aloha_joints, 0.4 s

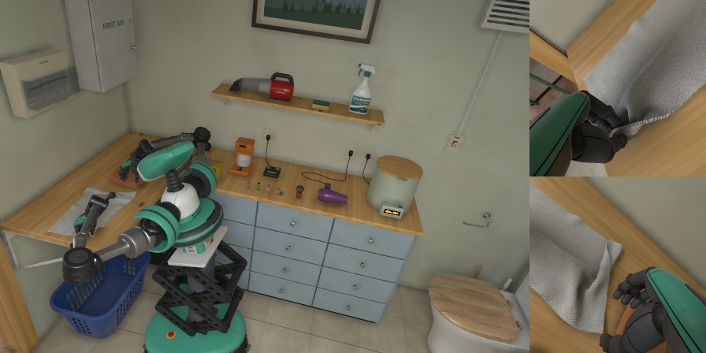R joints 149 66 -108 134 87 -77 62, 449 -164 969, -5 0 -100, 99 11 -5, 51, tips 15 14 125, 21 80 125, 4 80 125, -13 80 121, -28 83 109. L joints 123 73 -96 142 71 -80 69, 430 177 887, -9 0 -100, -100 4 9, 0, tips 16 -46 123, 22 -58 126, 4 -53 124, -13 -50 122, -27 -52 109. Torso joints 137. Base. Camera -555 1167 2011, 18 -83 -52, -96 -28 10
[2.139, 1.268, -1.677, 2.471, 1.244, -1.392, 1.205, 0.00, 0.016, -0.046, 0.123, 0.022, -0.058, 0.126, 0.004, -0.053, 0.124, -0.013, -0.050, 0.122, -0.027, -0.052, 0.109, 2.595, 1.151, -1.888, 2.334, 1.521, -1.343, 1.085, 0.53, 0.015, 0.014, 0.125, 0.021, 0.080, 0.125, 0.004, 0.080, 0.125, -0.013, 0.080, 0.121, -0.028, 0.083, 0.109, 0.137, 0.000, 0.000, 0.000]

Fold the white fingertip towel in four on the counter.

[2.139, 1.268, -1.677, 2.471, 1.244, -1.392, 1.205, 0.00, 0.018, -0.066, 0.113, 0.020, -0.043, 0.120, 0.005, -0.048, 0.122, -0.013, -0.050, 0.122, -0.027, -0.052, 0.109, 2.573, 1.169, -1.870, 2.308, 1.569, -1.302, 0.930, 0.52, 0.015, 0.014, 0.125, 0.021, 0.079, 0.125, 0.004, 0.079, 0.125, -0.013, 0.081, 0.121, -0.028, 0.082, 0.110, 0.137, 0.000, 0.000, 0.000]
